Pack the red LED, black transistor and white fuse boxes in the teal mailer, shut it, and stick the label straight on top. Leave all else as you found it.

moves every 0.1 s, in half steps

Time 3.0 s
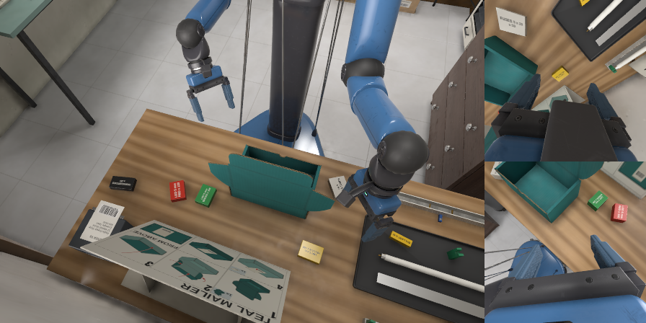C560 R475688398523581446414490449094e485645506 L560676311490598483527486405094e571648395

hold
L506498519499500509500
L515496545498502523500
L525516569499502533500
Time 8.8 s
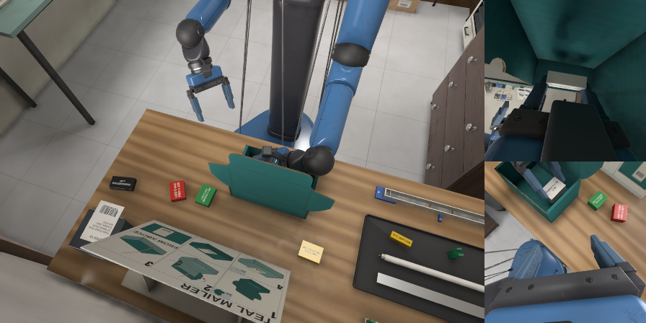C560 R475688398523581446414490449094e485645506 L499708359430567525466500406063e569653417

L497558500
L499536502
L500516500
hold
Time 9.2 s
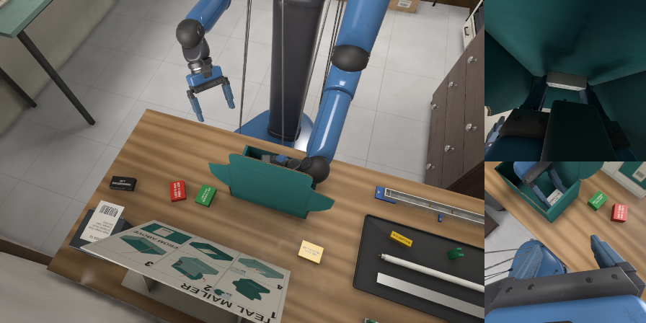C560 R475688398523581446414490449094e485645506 L499717359430567526466500406063e568653415

hold
hold
R500500500500500500479 L500500500500500500513
hold
hold
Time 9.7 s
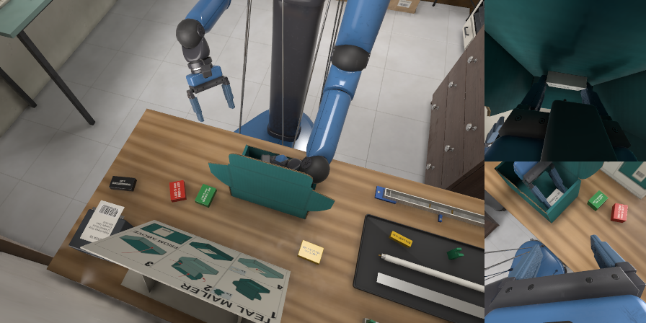C560 R475688398523581446414490449091e485645506 L499717359430567525466500406076e568653415

hold
hold
hold
R496500495 L500494500
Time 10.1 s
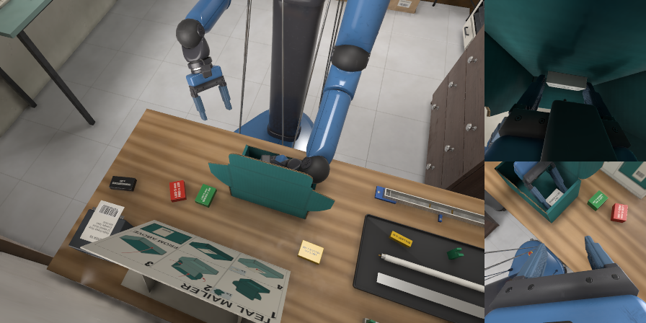C560 R475688398523581446414490449073e485645506 L499717359430567525466500406076e568653415

R477510470493506495500 L504464498
R455522442489514492500 L513432495
R437530422485518490500 L537422489492498501500
R428532411482520487500 L563426483483496503500
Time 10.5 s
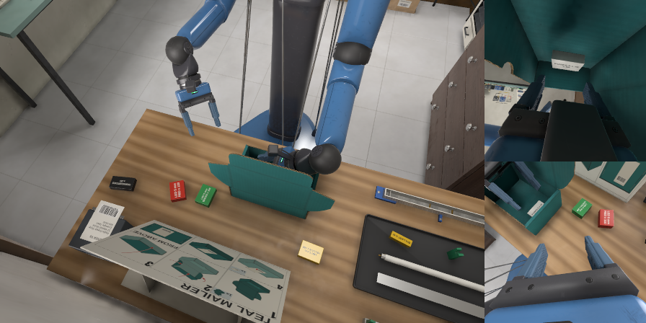C560 R466693387522575438410492457073e485649496 L503705358430567523467497406076e570653419

R425532408480520486500 L588440476478494504500
R424532410482520487500 L604454473473492503500
R424532413482522487500 L612462473471490504500
R430530419484520489500 L612464473468490504500
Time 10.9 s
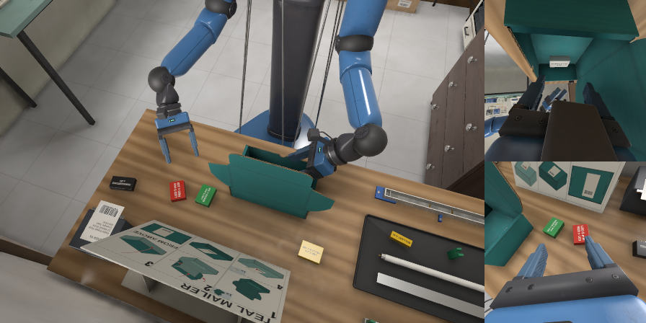C560 R449700366519563425404497473073e479653478 L525694352427568504473477406076e573654429

R445522439489516492500 L613464472468492504500
R463512462492512494500 L613464472468492504500
R481506482 L609464474469490503500
L602466476472490502500
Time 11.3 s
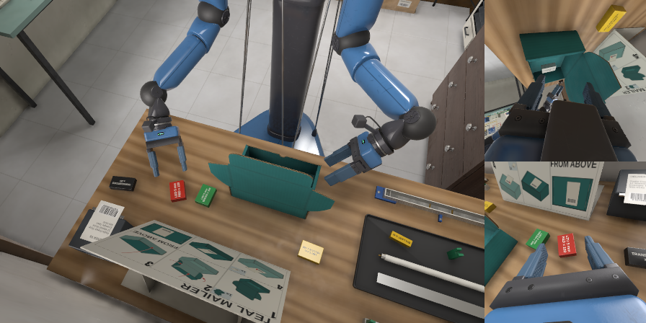C560 R440704357516557420402500481073e474654470 L552684345425563480482452414076e572653433

L579474482479494502500
L551484490486496500500
L523492494493498500500
L506498499
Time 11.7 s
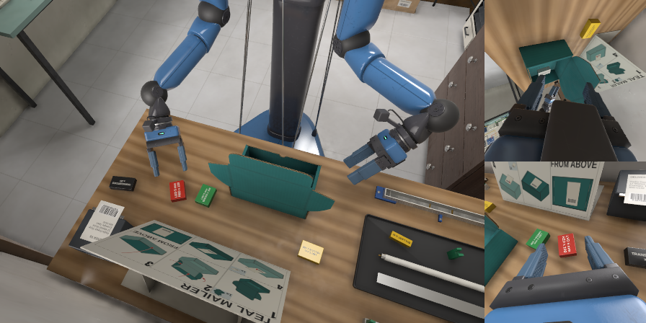C560 R440704357515557420402500481073e474654470 L562681343425560473484444419076e572654431

hold
hold
R505524482
R509546462
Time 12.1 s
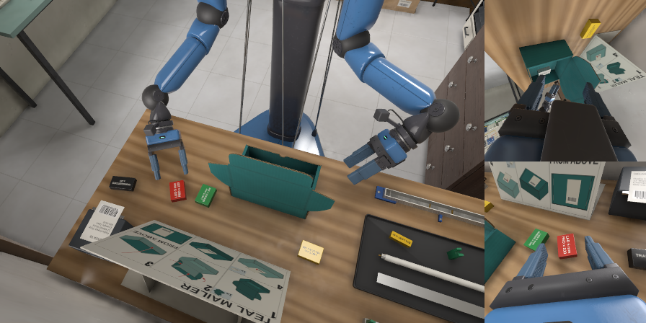C560 R441707354515557420402500481073e473654468 L562681343425560473484444419076e572654431

R507550459
R506546463 L500500497
R505536472
R504524481
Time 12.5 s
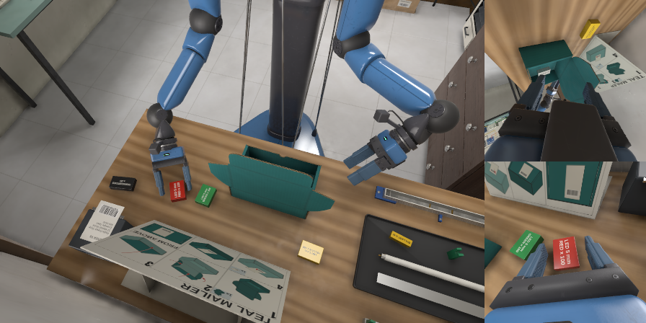C560 R442717346515557420402500481073e468653460 L562681343425560473484444419076e572654431

R503512492
hold
R500500500
R500500500
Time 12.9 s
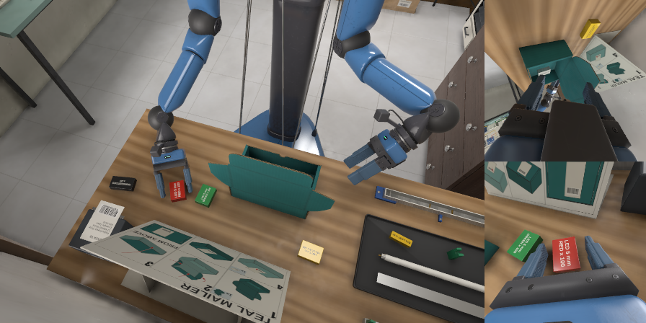C560 R442718346515557420402500481073e468653458 L562681343425560473484444419076e572654431

R500500500500500500460
R500500500500500500460
R500500500500500500460
R500498500500500500460
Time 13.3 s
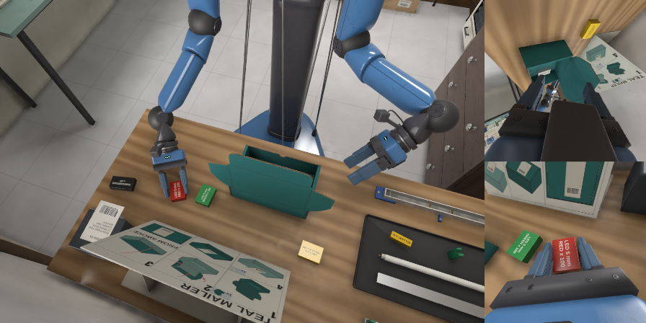C560 R442718346515557420402500481044e468653458 L562681343425560473484444419076e572654431

R500498500500500500460
R502500501500500500490
R502496501500500500490
R508470506500498500490
